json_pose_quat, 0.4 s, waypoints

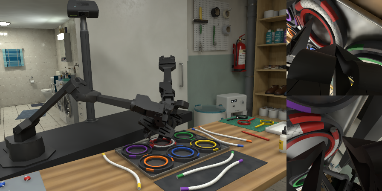R 412 -62 30, -53 38 -76, -84 -36 41, 31. L 441 8 34, 43 -52 -74, 19 85 -48, 0. Camera 1037 -723 372, -71 69 -16, 70 71 -4
{"right": {"position": [0.412, -0.062, 0.030], "rotation": [0.007, 0.747, -0.565, -0.350], "gripper": 0.031}, "left": {"position": [0.441, 0.008, 0.034], "rotation": [0.241, 0.035, 0.932, -0.269], "gripper": 0.000}}

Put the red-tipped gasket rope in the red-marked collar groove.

{"right": {"position": [0.411, -0.063, 0.040], "rotation": [0.017, 0.744, -0.568, -0.351]}, "left": {"rotation": [0.238, 0.034, 0.933, -0.268]}}
